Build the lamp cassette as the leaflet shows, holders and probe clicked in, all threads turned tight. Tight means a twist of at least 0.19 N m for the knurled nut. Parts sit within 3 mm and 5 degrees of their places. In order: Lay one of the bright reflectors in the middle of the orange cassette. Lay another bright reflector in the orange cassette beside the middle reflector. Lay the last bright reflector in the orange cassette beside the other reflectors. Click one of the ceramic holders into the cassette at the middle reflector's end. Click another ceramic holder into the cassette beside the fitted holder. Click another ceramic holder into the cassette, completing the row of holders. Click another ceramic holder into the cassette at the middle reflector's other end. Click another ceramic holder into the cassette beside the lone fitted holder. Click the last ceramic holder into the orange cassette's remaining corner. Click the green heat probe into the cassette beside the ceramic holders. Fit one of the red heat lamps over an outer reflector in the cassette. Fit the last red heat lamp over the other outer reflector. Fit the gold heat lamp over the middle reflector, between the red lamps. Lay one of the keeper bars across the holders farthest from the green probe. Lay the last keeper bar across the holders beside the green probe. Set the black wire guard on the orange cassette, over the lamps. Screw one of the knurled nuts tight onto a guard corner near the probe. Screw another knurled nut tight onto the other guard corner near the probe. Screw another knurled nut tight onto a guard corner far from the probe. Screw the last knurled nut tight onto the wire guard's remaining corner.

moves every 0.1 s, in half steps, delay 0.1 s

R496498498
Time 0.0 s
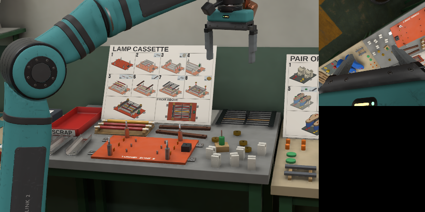C516 R542569584500600500416500555110

R487496505
R474496512500498500495
R449504527501496498500
R423520540501492498495
R396538554500490500500
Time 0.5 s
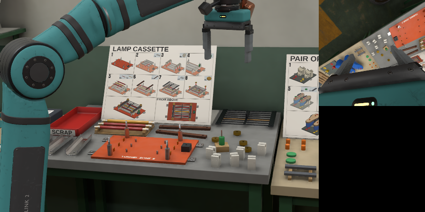C516 R538569587500600500416500554100

R375554564500488500494
R366564570500488500500
R360568572500488500495
R358570573502488501500
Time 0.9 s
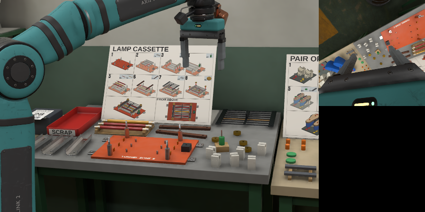C516 R520578597500600499413501548089

R358572573502488501495
R358572573502486501500
R358572573502486501494
R358572573502486501500
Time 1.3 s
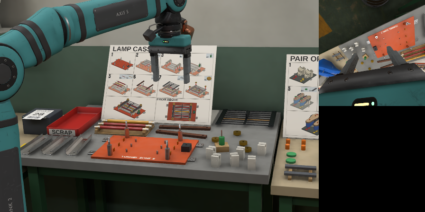C516 R498590609501600499409501542078

R360570574502488501495
R360570574502488501500
R360572574502488501495
R359572576502486501500
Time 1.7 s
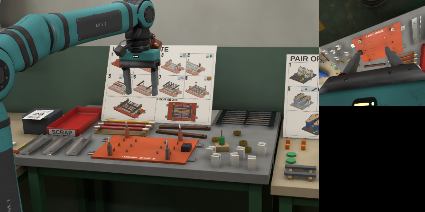C516 R476601621501600499407501536068

R358572573502486501494
R358572573501486503500
R360572574501488503495
R361574575501488503500
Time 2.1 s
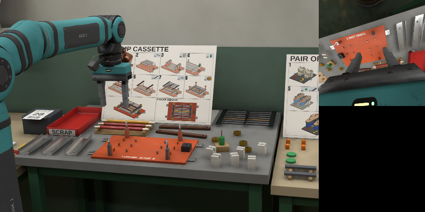C516 R454613632501600499404501528057

R362578573502488501497
R375586566502488501500
R396594554502488501500
R426592538501490503500
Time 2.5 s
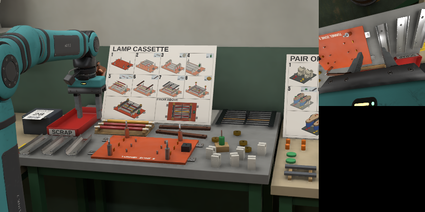C516 R433626644501600499402501522054

R456582523
R480556510501496503500
hold
hold
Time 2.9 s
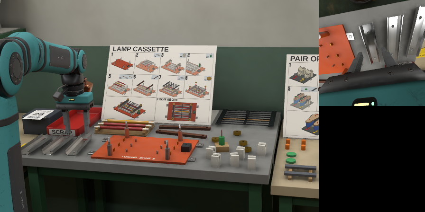C516 R426637648501600499402501518054

R501502498
hold
hold
hold
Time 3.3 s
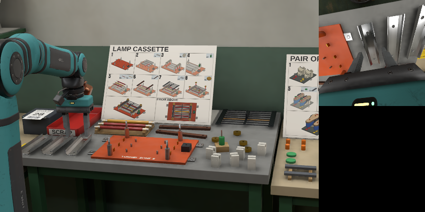C516 R426639648500600500402500518054

hold
R500496496
R500494496
hold
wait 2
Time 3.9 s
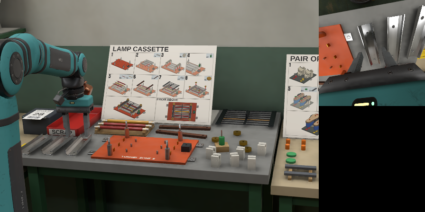C516 R426639648500600500402500518054

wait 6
R501512498
R503526499
R503538499
R503538499
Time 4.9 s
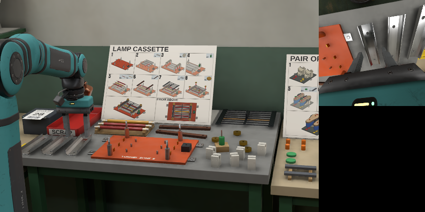C516 R426641648500600500402500518054

R501532498
R502524496
hold
R501504498
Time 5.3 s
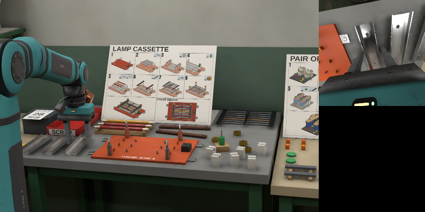C516 R426647648500600499402500518054

hold
R501498498500500500460
R501498498500500500460
R501498498500500500460
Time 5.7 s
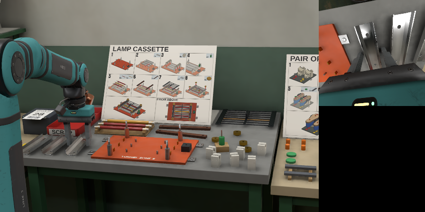C516 R426647648500600499402500518040

R501498498501500498490
R499498497500500500490
R499498497502500501490
hold
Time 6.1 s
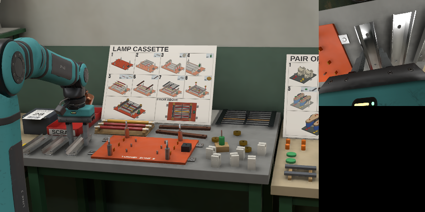C516 R426647648500600499402500518040

hold
R501498498
hold
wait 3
R504476497501510498500
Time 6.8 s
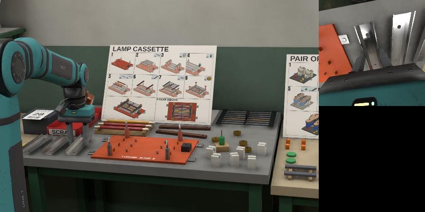C516 R426647648500600500402500518040

R508452497501524498500
R529430492501548498500
R554426486500568500500
R581440479500580500500
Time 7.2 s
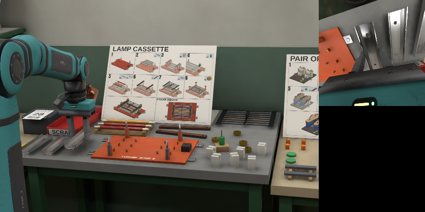C516 R428640647500600500406500533040

R600458477500586500500
R610476476500588500500
R613488473500588500500
R615494474498588499500
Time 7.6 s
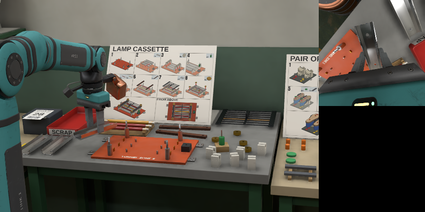C516 R446634644499600500435499576040

R616498472499588497500
R617498475499590497500
R615500474499590497500
R615502474499588497500
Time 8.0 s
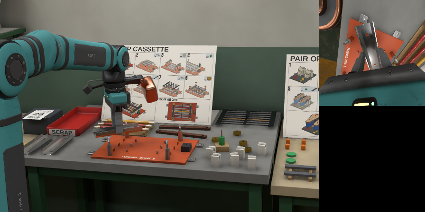C516 R464634640500600500479500598040

R611506474498584499500
R591512478500570500500
R568518484500552500500
R538516490499530497500
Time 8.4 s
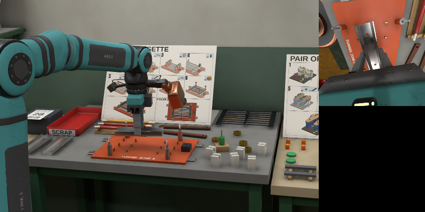C516 R479635636499600500520500598040

R519508494499516497500
hold
R501498498
hold
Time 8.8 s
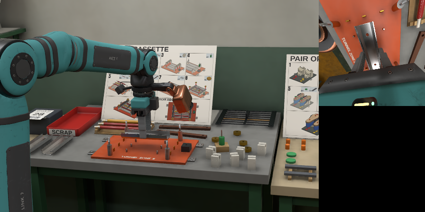C516 R482637636500600500527500596040

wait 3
R498498499
hold
hold
R498496499
hold
R498496499
hold
hold
R498510499
R499522497
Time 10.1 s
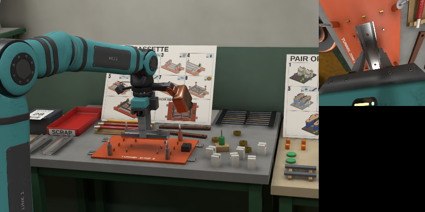C516 R481637636500600500527500596040

R499528497
R501524498
R498516499
R498512499
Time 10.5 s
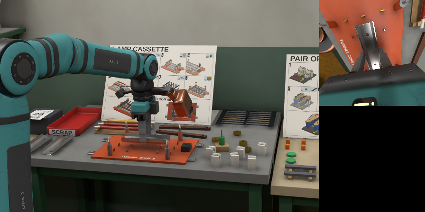C516 R481641636500600500527500596040

R498510499
R501510498
R501512498
R501516498
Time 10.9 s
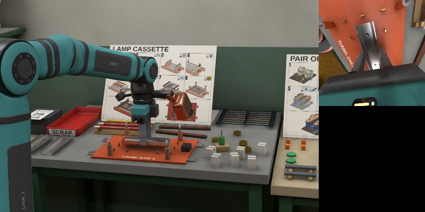C516 R481643636500600500527500596040

R498512499
hold
hold
hold
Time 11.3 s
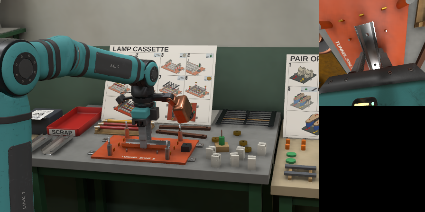C516 R481645636500600500527500596040

R499500497500500500510
R499500497500500500509
hold
hold
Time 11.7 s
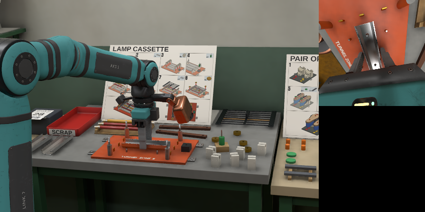C516 R481645636500600500527500596049

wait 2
R498478499500496500500
R493460501500490500496
R471446506503474499500
R444446510505456498492
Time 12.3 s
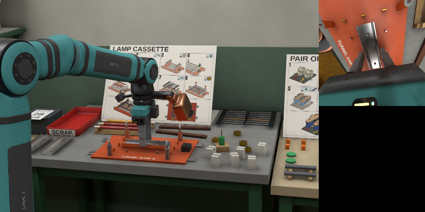C516 R480641636500600500522500598045

R413460515507438499500
R393472519506428501494
R380486524508424502500
R375494524507422503495
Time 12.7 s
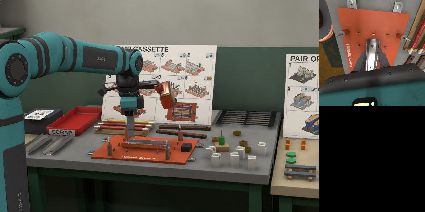C516 R466636639500600503486497599033

R373496523507420503500
R373498523507420503494
R372498525508420506500
R372498525508420506495
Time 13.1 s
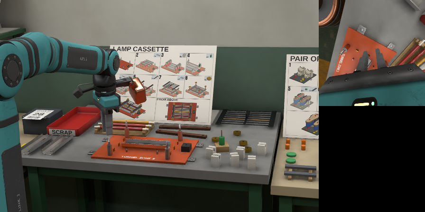C516 R448636643497600506450494587022

R371498522507420508500
R371500522505420507496
R375502519505422509500
R381506520505428509500
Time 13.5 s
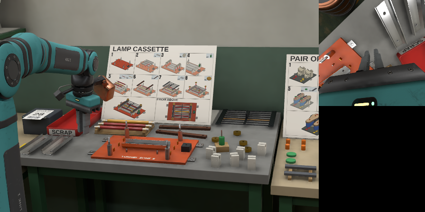C516 R426636647491599506416489552013

R406512514503442508500
R433516510502458505500
R462514504502476505500
R481508502501488503500
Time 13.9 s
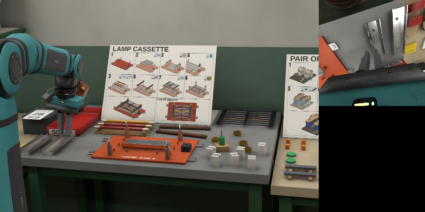C516 R414638650487599504405486529013

hold
hold
R501498498
hold
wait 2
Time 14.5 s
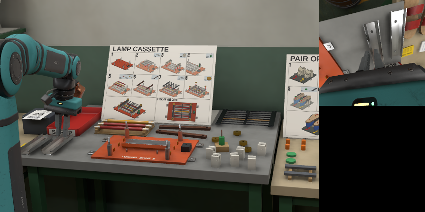C516 R412639650486599504404485526013

R502498496
hold
hold
hold
R501496498
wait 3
R501512498
R501524498500502500500
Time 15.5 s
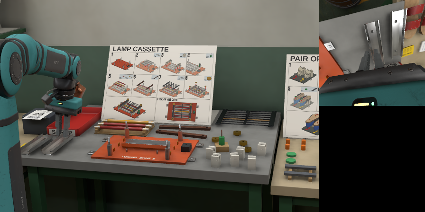C516 R413639650486599504404485526013

R501534498
R501534498
R501528498
R501522498
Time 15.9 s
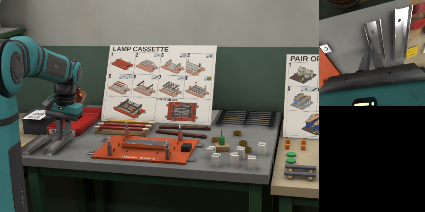C516 R413645650486599504405485526013

hold
hold
hold
R500498496502500501486
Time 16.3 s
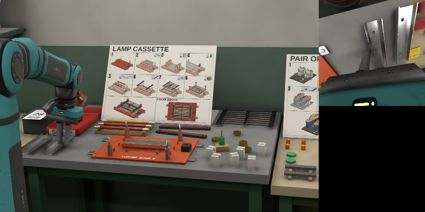C516 R413646650486599504405485526013

hold
hold
R501498498500500500500
hold
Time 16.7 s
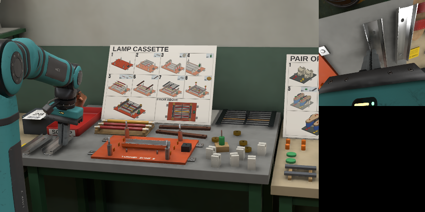C516 R413647650485599504405485526004

hold
hold
R501476498500506500500
R501452498500514500500
R501412498500530500500
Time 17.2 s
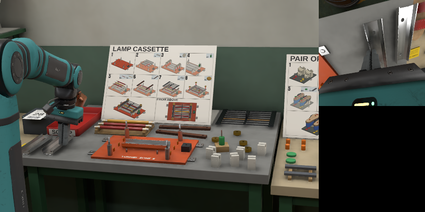C516 R413646650486599504405485528004

R504384497500544500500
R518368491500554500500
R537368483500560500500
R575390465500564500500
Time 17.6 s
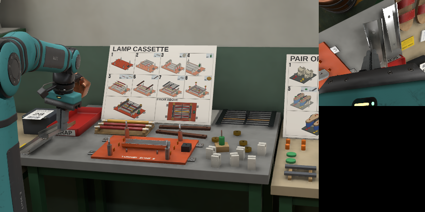C516 R413631650487599507412485545004

R607420450500568500500
R635454437501570498500
R649476430501570498500
R656490427501572498500
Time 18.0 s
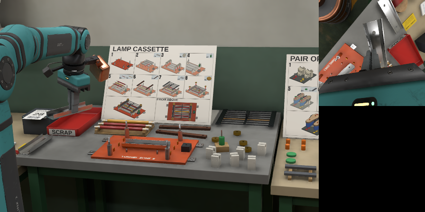C516 R430616642490599512438484577004

R658496426499572497500
R659500424499572497500
R657506425499572497500
R646524429499570497500
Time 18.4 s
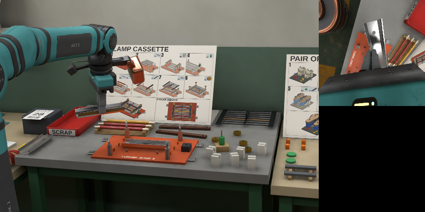C516 R452615633494599515468484593004

R631550437498568499500
R599580452498562499500
R564600469498558499500
R533596483499546497500
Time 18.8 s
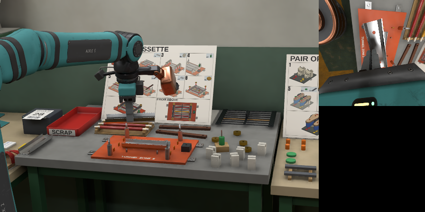C516 R473621622500599515504485599004

R513578491499532497500
R504548495501518498500
hold
hold
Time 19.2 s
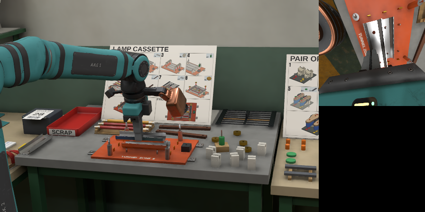C516 R477635620504599515526485595004

hold
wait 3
R496498498
R496498500
hold
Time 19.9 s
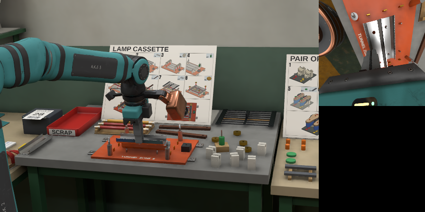C516 R478636620504599515526485595004

hold
hold
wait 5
R501510498
R502522496
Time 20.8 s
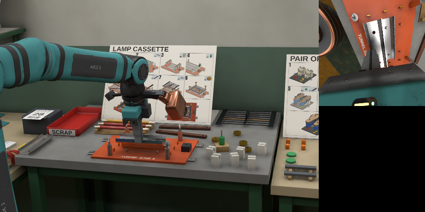C516 R477636621504599515526485595004

R502530496
R502526496
R499518497
R499512497
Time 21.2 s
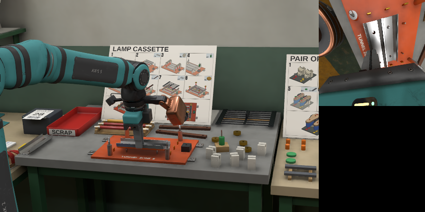C516 R478641620504599515526485595004

R498510499
R498508499
R498512499
R498516499
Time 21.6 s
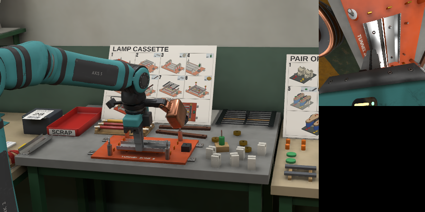C516 R477643620504599515526485595004

R499514497
hold
hold
hold
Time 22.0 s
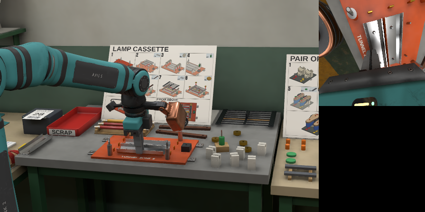C516 R477645620504599515526484595004

R498502499498500499510
R498502499498500499507
hold
R501498498500500500500
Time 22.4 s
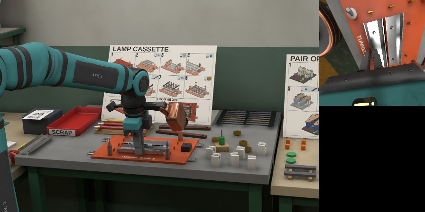C516 R477645620505599514526485595011

hold
hold
hold
hold
R498478499500496500500
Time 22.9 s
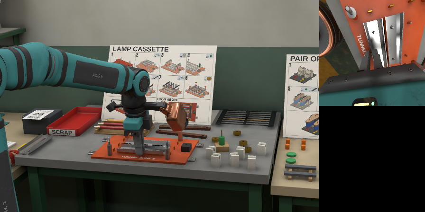C516 R478645620504599515526485595011

R496454500500490500500
R485422504500476500500
R466402510500462500500
R433406523500448500500
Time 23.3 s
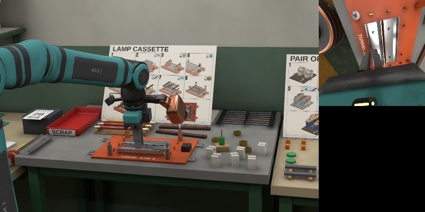C516 R476636621503599515517485597011

R398422537500440500500
R369452550500434500500
R351474554499432502503
R343490557501430503500
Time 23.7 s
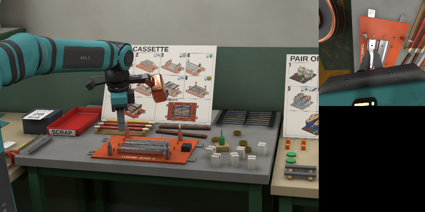C516 R458626628499599514483486597013

R339496557501428503500
R336498558501428503500
R336500558501428503500
R336500558501428503500
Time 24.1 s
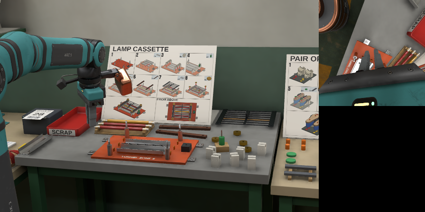C516 R433626637493599512447486584014

R338502559501428503500
R339506557501428503500
R344516555501430503500
R365538548501436503500
